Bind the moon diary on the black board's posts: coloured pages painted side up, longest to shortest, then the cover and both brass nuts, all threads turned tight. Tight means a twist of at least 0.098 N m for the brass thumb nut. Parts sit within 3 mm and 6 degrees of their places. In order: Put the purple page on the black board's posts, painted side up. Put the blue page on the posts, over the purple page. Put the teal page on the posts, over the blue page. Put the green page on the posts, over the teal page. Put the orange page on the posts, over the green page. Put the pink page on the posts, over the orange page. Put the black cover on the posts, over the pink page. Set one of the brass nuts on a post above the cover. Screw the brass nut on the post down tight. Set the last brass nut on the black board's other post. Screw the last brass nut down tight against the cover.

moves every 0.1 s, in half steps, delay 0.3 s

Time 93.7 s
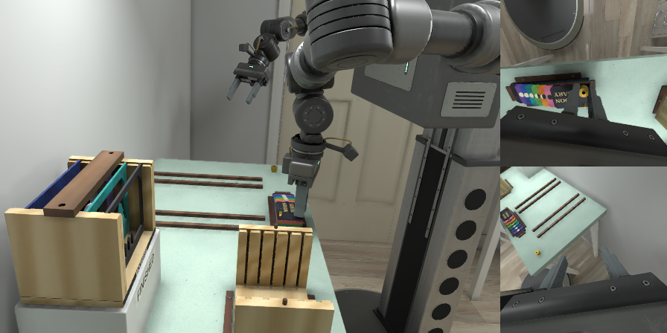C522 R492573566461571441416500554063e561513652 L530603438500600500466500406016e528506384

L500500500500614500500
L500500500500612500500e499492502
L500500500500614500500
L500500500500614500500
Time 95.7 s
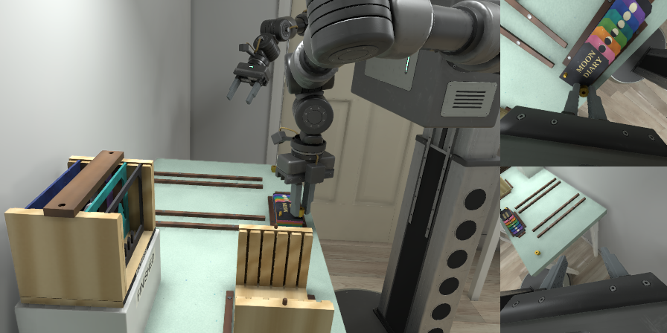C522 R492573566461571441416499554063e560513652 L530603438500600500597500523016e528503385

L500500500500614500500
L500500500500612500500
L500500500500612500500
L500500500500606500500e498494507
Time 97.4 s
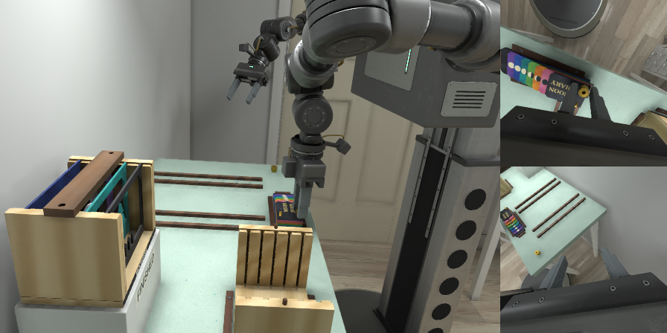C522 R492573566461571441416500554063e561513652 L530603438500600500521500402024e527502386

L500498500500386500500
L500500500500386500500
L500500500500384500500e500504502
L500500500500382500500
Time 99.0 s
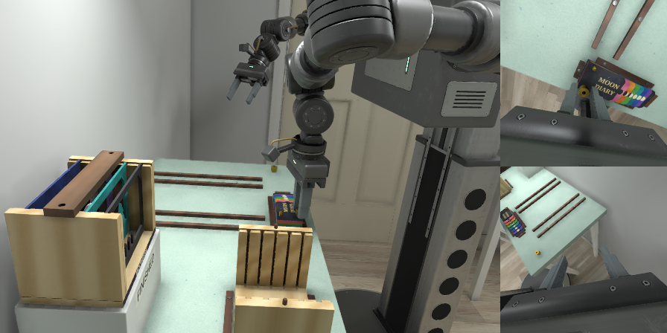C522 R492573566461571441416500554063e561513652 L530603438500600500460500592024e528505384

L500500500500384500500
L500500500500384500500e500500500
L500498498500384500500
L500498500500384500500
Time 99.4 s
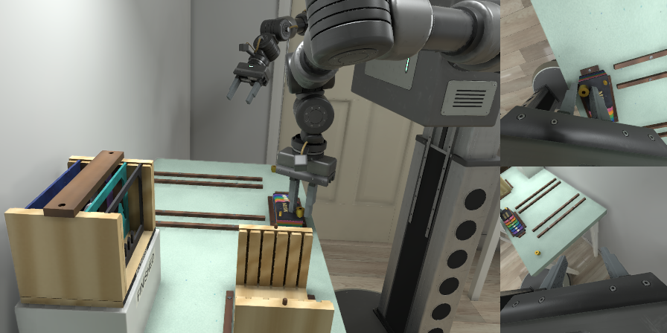C522 R492573566461571441416499554063e560512652 L530603438500600500405500531024e528505384

L502500500500384500500
L500500500500386500500e499502504
L500500500500384500500
L500500500500392500487
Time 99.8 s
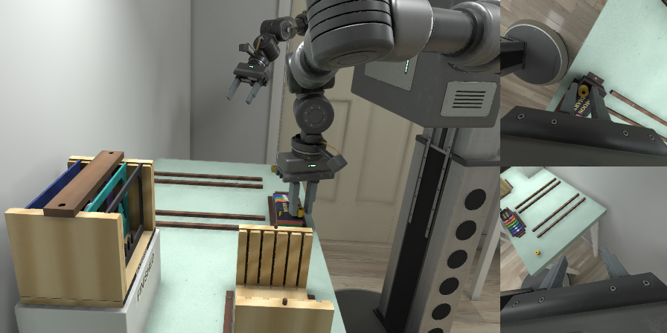C522 R492573566461571441416500554063e561513652 L530602438500600500414500449024e528506384

L500500500500432500500
L500500498500474500500
L500500500
L500500500500508500500
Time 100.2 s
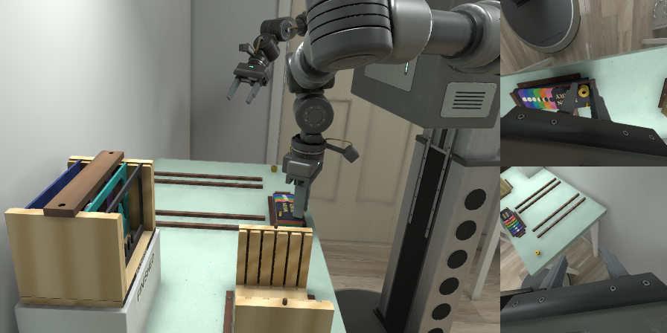C522 R492573566461571441416500554063e561513652 L530603438500600500475499403018e528506384

L500500500500546500493e499494502
L502502500500590500500
L502502500500610500500
L500502500500614498500e499498502
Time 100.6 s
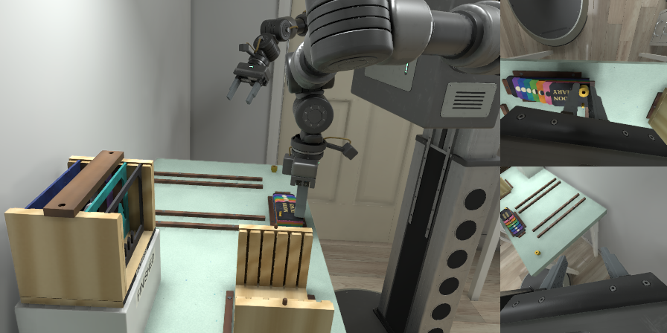C522 R492573566461571441416500554063e561513652 L530603438500600500474500403017e528506384

L500502500500616498500
L500502500500616500500
L500502500500616500500e499496502
L500502500500616500500
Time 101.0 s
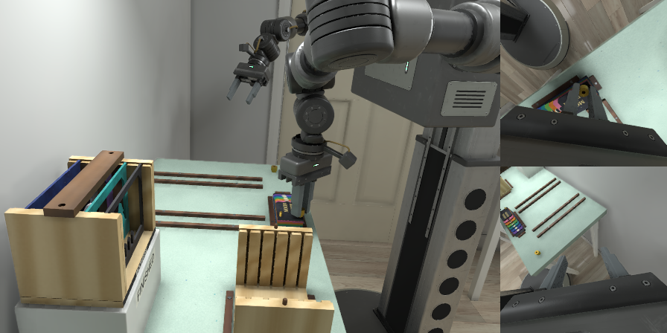C522 R492573566461571441416499554063e560513652 L530603438500600500413500451017e528506384

L500502500500616500500
L500502500500616500500e500498500
L500502500500616500500
L500502500500614500500
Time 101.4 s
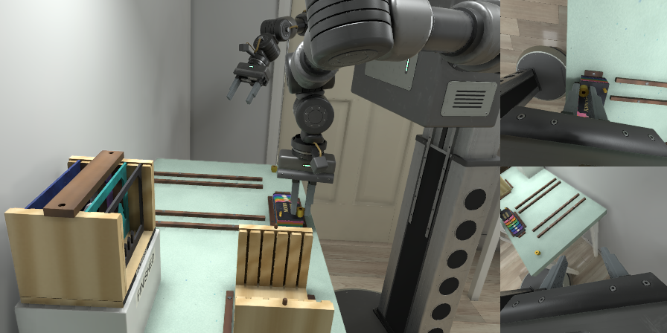C522 R492573566461571441416499554063e560513652 L530603438500600500405500532017e528505384

L500502500500614500500e499498504
L500502500500616500500
L500502500500616500500
L500502500500616500500
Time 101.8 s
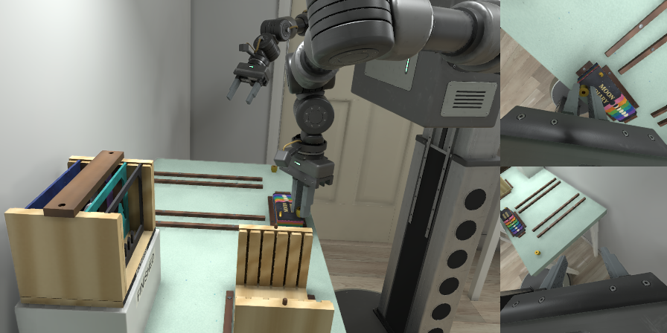C522 R492573566461571441416500554063e561513652 L530603438500600500461500592017e528504384

L500502500500616500500e498496507
L500502500500614500500
L500502500500616500500
L500502500500616500500
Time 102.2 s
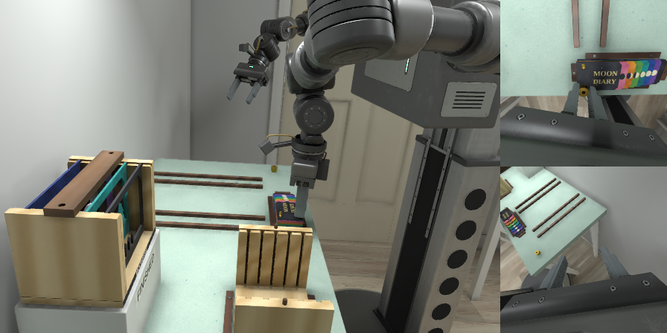C522 R492573566461571441416500554063e561513652 L530603438500600501544500590017e528504384

L500502500500616500500e499496502
L500502500500614500500
L500502500500614500500
L500502500500616500500e498496507
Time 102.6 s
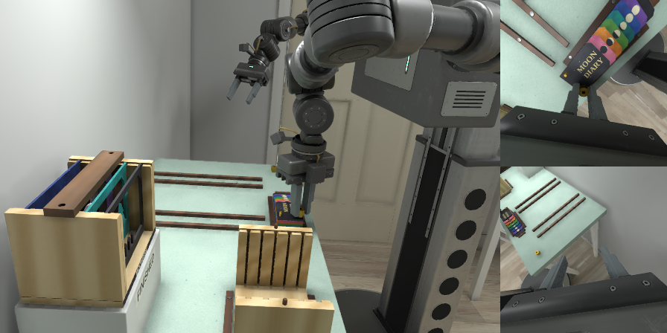C522 R492573566461571441416499554063e560513652 L530603438500600500596500527017e528503385

L500502500500616500500
L500502500500616500500
L500502500500616500500
L500502500500608500500
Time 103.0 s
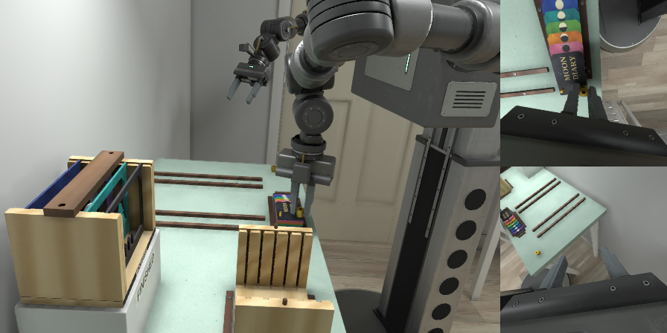C522 R492573566461571441416499554063e561513652 L530603438500600500584500446017e527502385

L500502500500568500500e498496507
L500502500500526500500
hold
hold
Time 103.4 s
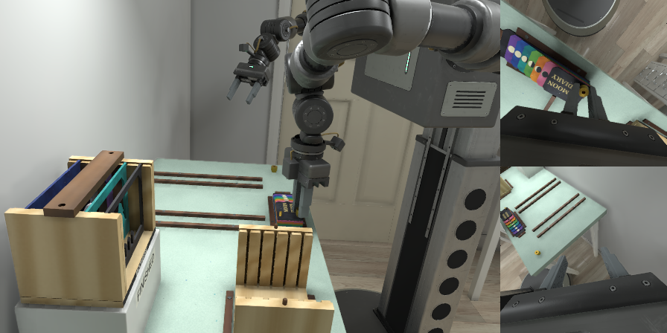C522 R492573566461571441416499554063e561513652 L530603438500600500521500402017e527502386

L500502500500498500510
L500502500500498500507
hold
L502500500500500500500
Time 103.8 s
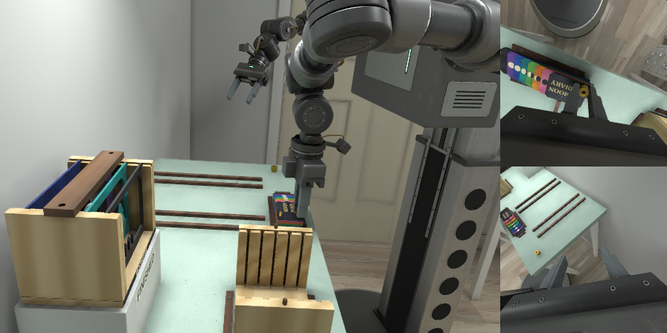C522 R492573566461571441416499554063e561513652 L530603438500600500516500401017e527502386

L502498500500492500500
L500498500500454500500
L500500500500410500500
L500500500500390500500
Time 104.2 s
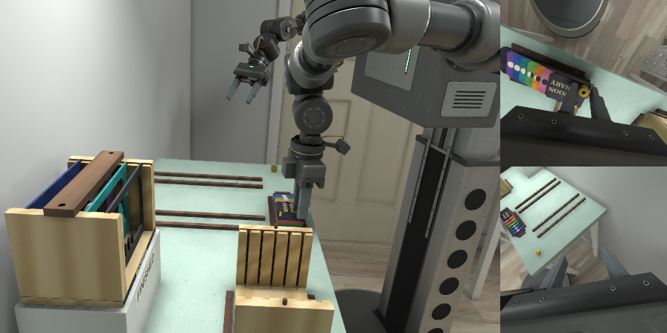C522 R492573566461571441416500554063e561513652 L530603438500600500517500401024e527502386

L500500500500386500500e500500500
L500500500500386500500
L500500500500386500500
L500500500500384500500
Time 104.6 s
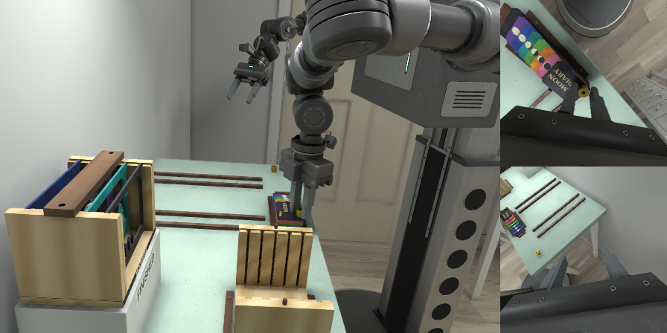C522 R492573566461571441416500554063e561513652 L530603438501600500573500431024e527503386

L500500500500384500500e500500502
L502500500500386500500
L502498500500386500500
L500498500498386500500
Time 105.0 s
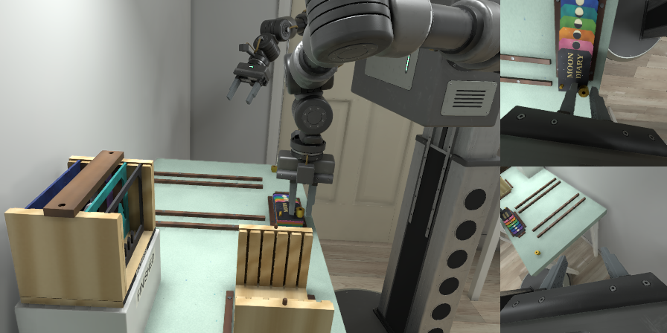C522 R492573566461571441416499554063e560513652 L530603438501600500600499509024e528504385

L500500498498384500500e499502502
L500500500500384502500
L500500500500386502500e500500500
L500500500500386500500
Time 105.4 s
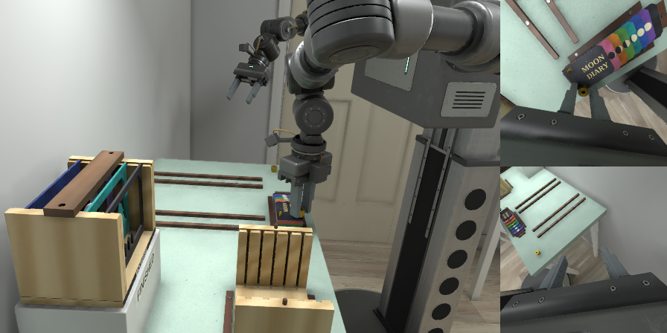C522 R492573566461571441416500554063e561513652 L530603438500600500560500580024e528504385

L500500500500384500500
L500500500500382500500e500502500
L500500500500386500500
L500500500500386500500
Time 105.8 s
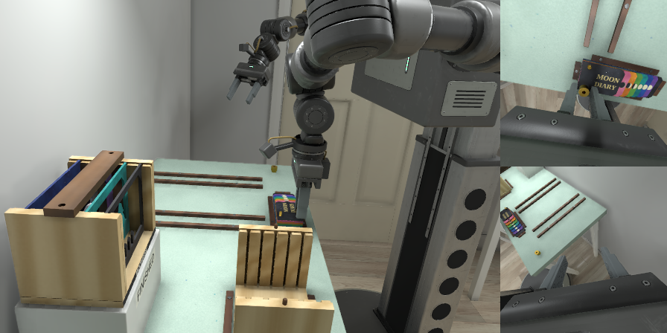C522 R492573566461571441416499554063e560513652 L530603438500600500480500598024e528505384

L500500500500384500500e500498498
L500500498500384500500
L500500500500384500500
L500500500500384500500
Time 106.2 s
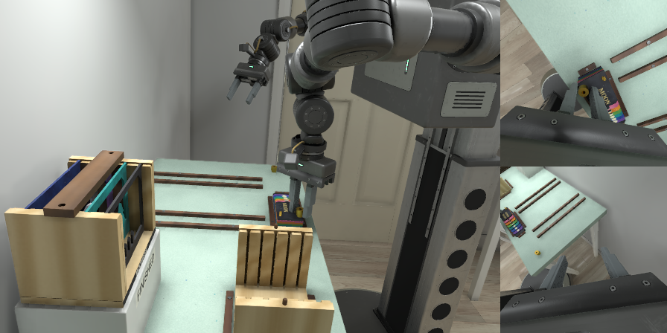C522 R492573566461571441416500554063e561513652 L530603438500600500413500550024e528505384

L500500500500384500500e500500500
L500500500500384500500
L500498500500384500500
L500498500500384500500e500498500
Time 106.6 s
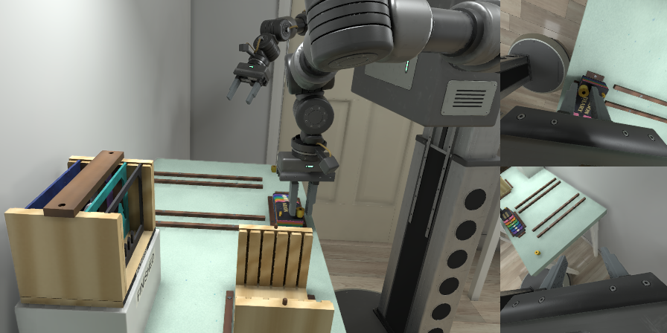C522 R492573566461571441416499554063e560513652 L530603438500600500405500468024e528506384

L502500500500394500487
L500500500500432500500
hold
L500500500500496500500
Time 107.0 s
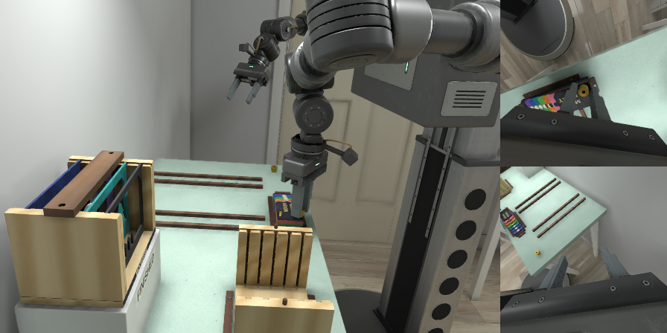C522 R492573566461571441416499554063e560513652 L530603438500600500461500408024e528506384

hold
hold
L502500500500508500494
L502502500500548500500
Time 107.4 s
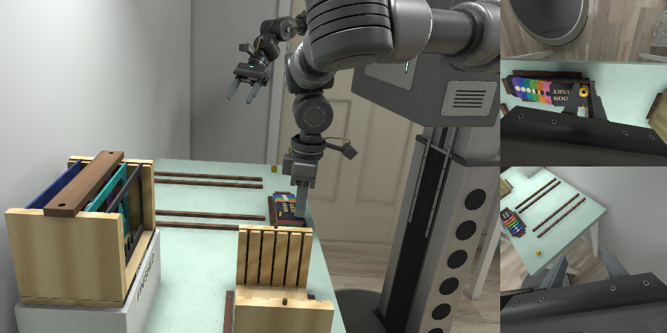C522 R492573566461571441416500554063e560513652 L530603438500600500480500402016e528506384

L500502500500590500500
L500502500500610500500e499494502
L500502500500614500500
L500502500500614500500
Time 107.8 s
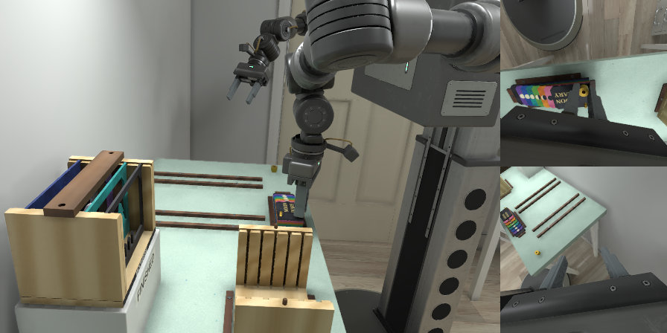C522 R492573566461571441416499554063e560513652 L530603438500600500449500414016e528506384

L500502500500616500500
L500502498500616500500e499494504
L500502498500614500500
L500502498500616500500
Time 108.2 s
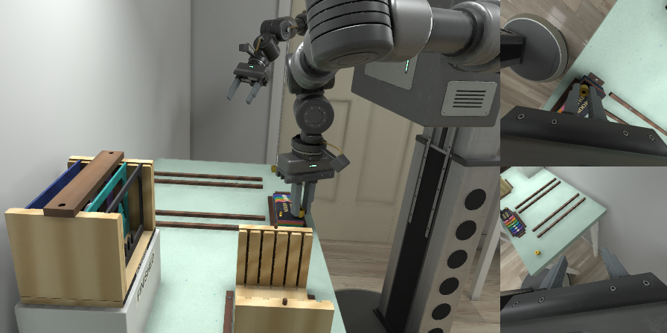C522 R492573566461571441416500554063e560513652 L530603438500600500402500481016e528506384

L500502500500616500500
L500502500500616500500
L500502500500614500500e499496502
L500502500500614500500
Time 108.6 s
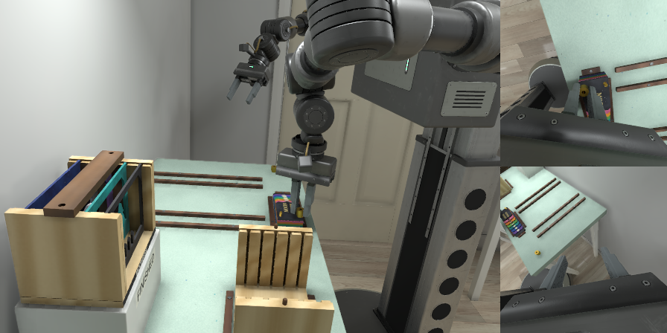C522 R492573566461571441416500554063e561513652 L530603438500600500421500561016e528505384

L500502500500614500500
L500502500500614500500
L500502500500616500500e498494507
L498502500500614500500
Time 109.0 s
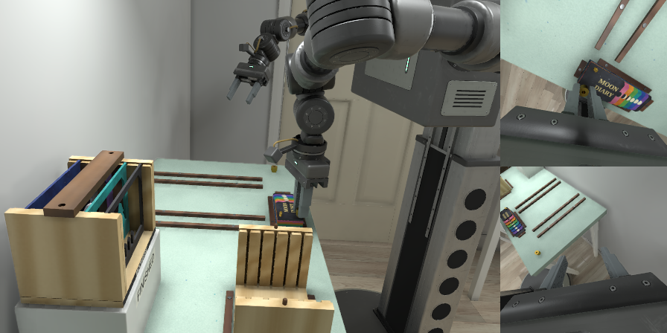C522 R492573566461571441416499554063e560513652 L530603438500600500492500600016e528505384

L498502500500614500500
L500502500500616500500
L500502500500616500500
L500502500500616500500e499496502
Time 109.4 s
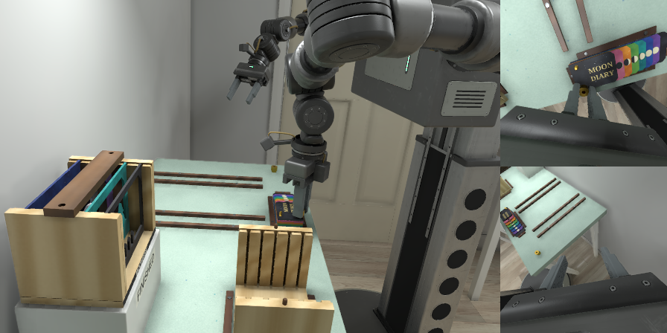C522 R492573566461571441416499554063e560513652 L530603438500600500569500572016e528504385

L500502500500616500500
L500502500500616500500
L500502500500616500500e498496507
L500502500500616500500
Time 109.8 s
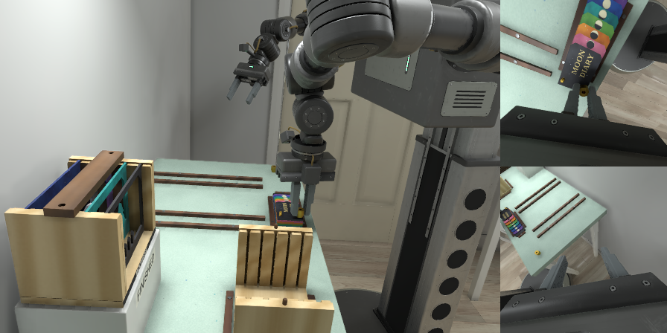C522 R492573566461571441416500554063e561513652 L530603438500600500600500496016e528503385

L500502500500614500500
L500502500500616500500
L500502500500608500500e498496507
L502502500500570500500
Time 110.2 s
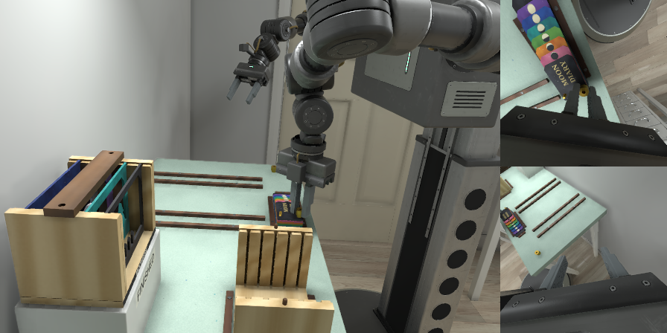C522 R492573566461571441416500554063e561513652 L530603438500600500563500422016e528503385

L502502500500526500500
hold
hold
L500502500500500500510
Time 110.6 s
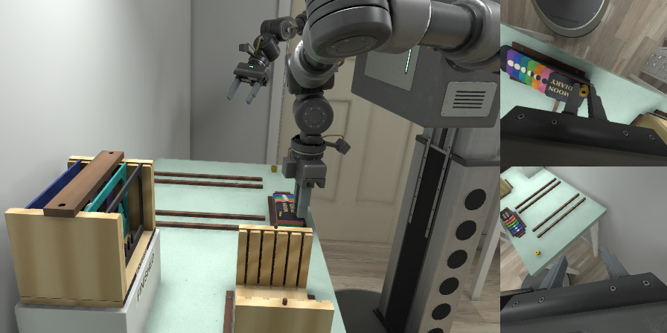C522 R492573566461571441416500554063e561513652 L530603438500600500517500401016e527502386

L500502500500500500508
hold
hold
L502500500500492500500
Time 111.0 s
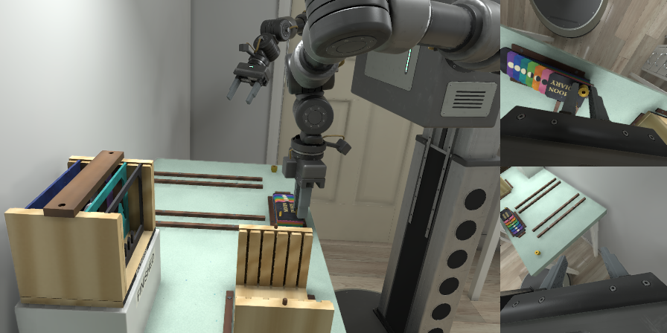C522 R492573566461571441416499554063e561513652 L530603438500600500516500401026e527502386

L502500500500452500500
L500500500500410500500
L500500500500388500500
L500498500500384500500e500500500
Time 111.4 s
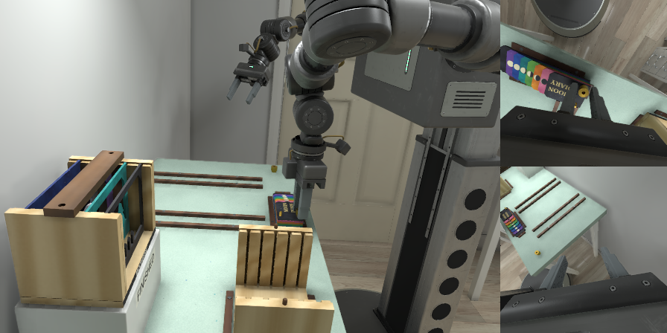C522 R492573566461571441416500554063e561513652 L530603438500600500530500405024e527502386

L500498500500384500500
L498500500500384500500
L500500500500384500500e501504498
L500500500500386500500
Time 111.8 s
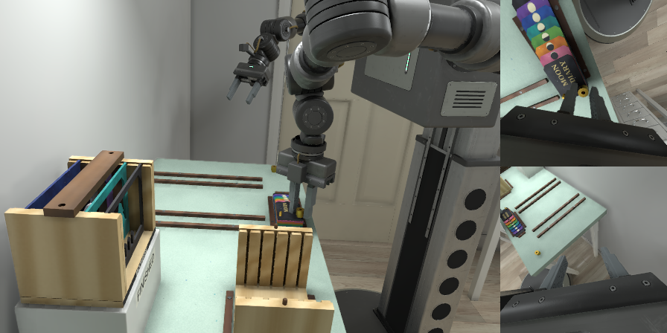C522 R492573566461571441416499554063e560512652 L530603438500600500590500457024e527503386

L502500500500384500500e501500498
L502500500500384500500
L500500500500384500500
L500500500500386500500e500500500
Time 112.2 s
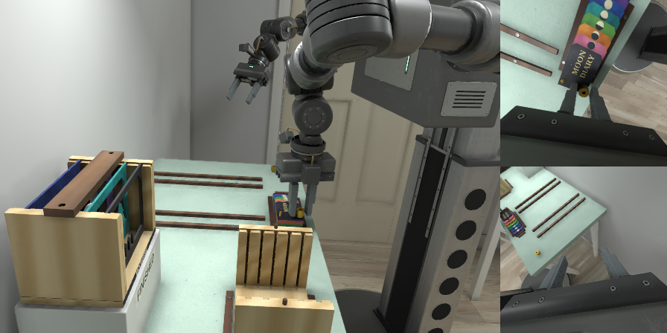C522 R492573566461571441416500554063e561513652 L530603438501600500592499539024e528504385

L500500500500386500500
L500500500498386500500
L500500500498384500500
L500500500500384502500e500498500
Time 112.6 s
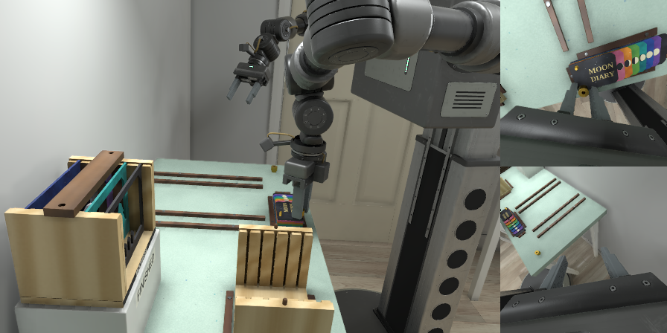C522 R492573566461571441416499554063e561513652 L530603438500600501532499595024e528504385

L500500498500386502500
L500500500500384500500
L500500500500384500500
L500500500500386500500e500502500
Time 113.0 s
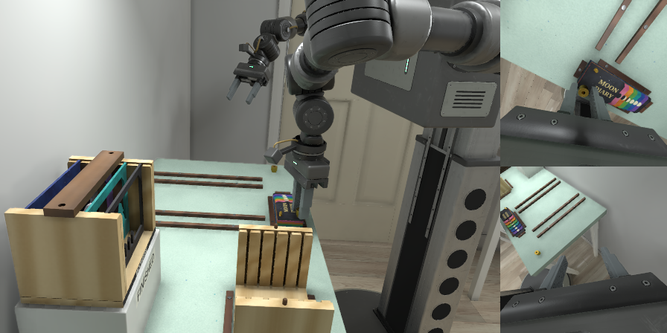C522 R492573566461571441416500554063e561513652 L530603438499600500451500587024e528505385

L500498500500384500500
L500498500500384500500
L502500500500384500500e500502500
L502500500500384500500
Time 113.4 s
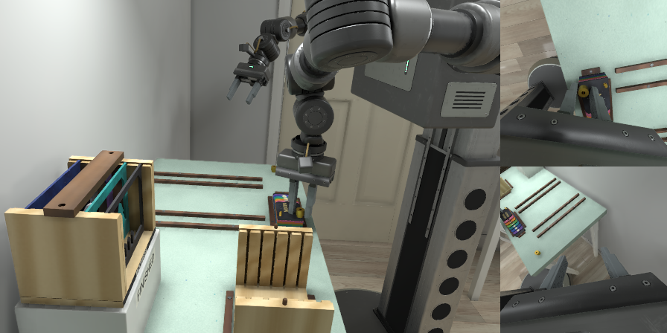C522 R492573566461571441416500554063e561513652 L530603438500600500402500521024e528506384

L500500500500384500500
L500500500500384500500e500502500
L500500500500384500500
L500500500500394500485
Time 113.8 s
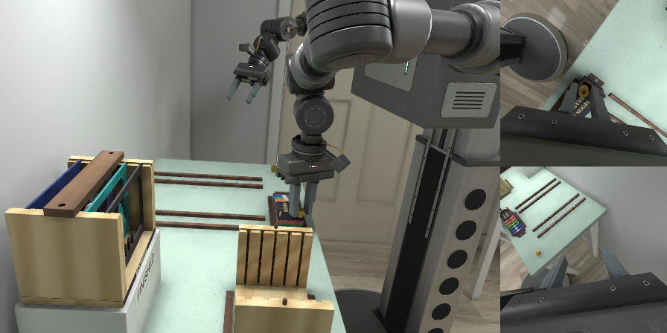C522 R492573566461571441416500554063e561513652 L530603438500600500419500441024e528506384

L500500500500432500500e501500496
hold
L500500500500496500500
hold
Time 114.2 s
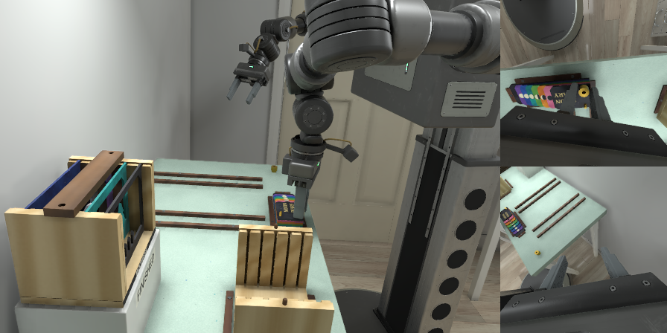C522 R492573566461571441416499554063e561513652 L530603438500600500478500402023e528507384

hold
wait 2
L500500500500548500500
L500502500500594500500e499498502
L500502500500614500500
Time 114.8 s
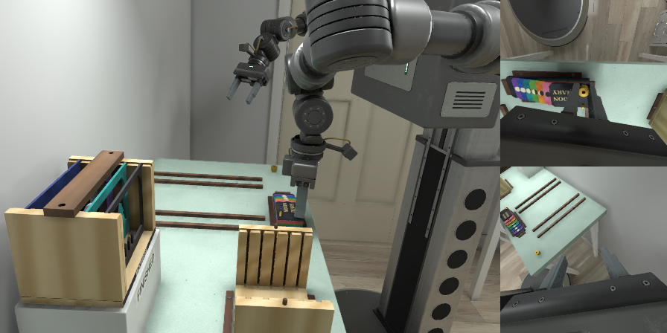C522 R492573566461571441416499554063e561513652 L530603438500600500480500402017e528507384

L500502500500616500500
L500502500500618500500e499494502
L500502500500616500500
L500502500500616500500
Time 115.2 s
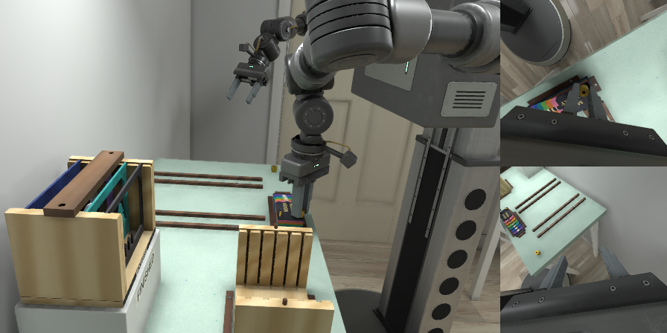C522 R492573566461571441416499554063e561513652 L530603438500600500418500442017e528506384

L500502500500616500500
L500502500500616500500e500498500
L500502498500616500500
L500502500500614500500
